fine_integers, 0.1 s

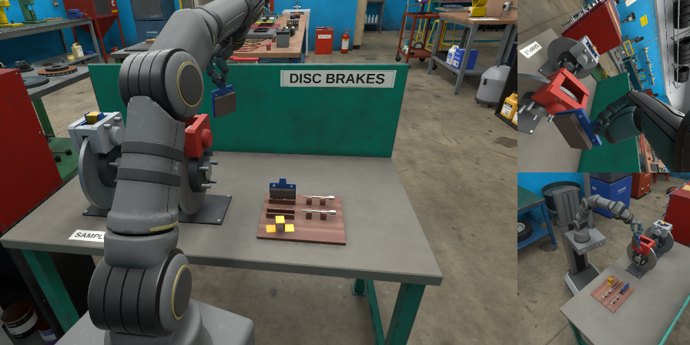R 572 151 1142, 33 0 -94, 16 98 6, 0, tips 13 33 104, 18 44 105, 3 44 105. Base. Camera -144 -254 1350, 79 34 -50, 38 -92 -3
57237,15098,114231,2452,27926,436,0,1316,3277,10389,1825,4407,10544,330,4432,10487,0,0,0

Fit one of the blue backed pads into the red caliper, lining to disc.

55682,20781,114485,-702,28013,1123,9,1884,6482,8488,1512,2108,9243,422,3468,9899,9,-13,0
